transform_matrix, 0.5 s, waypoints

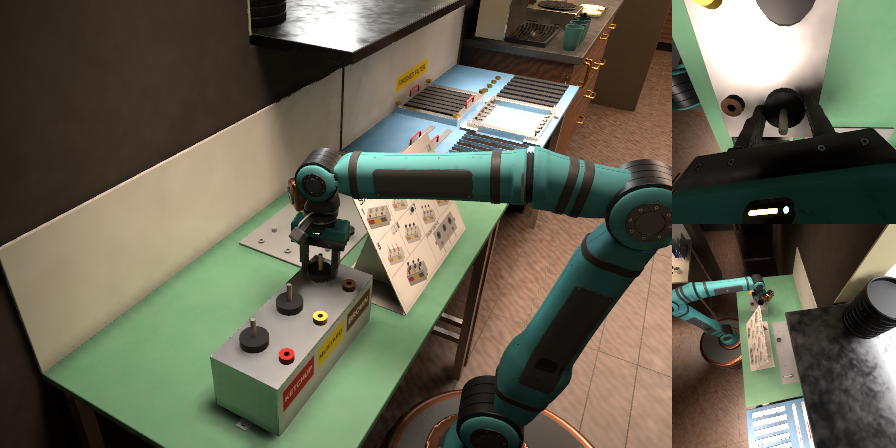R 457 93 946, 0 0 -100, 97 25 0, 53. Base. Camera -27 892 1666, 41 -73 -54, -86 -51 3
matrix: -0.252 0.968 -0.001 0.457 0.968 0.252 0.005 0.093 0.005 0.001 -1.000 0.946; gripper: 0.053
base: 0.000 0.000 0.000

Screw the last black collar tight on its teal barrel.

matrix: -0.274 0.962 -0.001 0.457 0.962 0.274 -0.001 0.092 -0.001 -0.001 -1.000 0.947; gripper: 0.064
